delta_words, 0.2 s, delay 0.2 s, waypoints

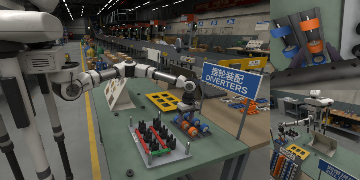R 285 478 729, 0 100 1, -92 0 -38, 63. Base. Camera 534, 0 36 93, 100 1 0

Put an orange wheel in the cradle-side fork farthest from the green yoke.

R left 1 down 19 cw 1 close 1 B500500500
